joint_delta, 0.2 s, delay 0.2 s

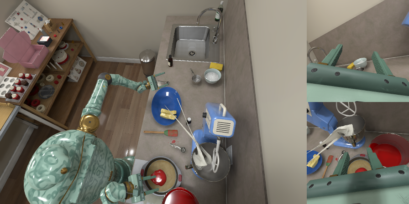R joints 108 25 -89 125 78 -93 111, 460 13 1266, 75 34 -57, 41 -91 0, 46. L joints 63 97 -108 84 -58 -75 -12, 400 706 1158, 91 30 28, 40 -75 -53, 77. Torso joints 430. Base. Camera 557 25 2130, -19 44 -88, 98 19 -12

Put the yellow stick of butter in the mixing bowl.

R499500501499500500499500 L597479470593842524532500 B500500500
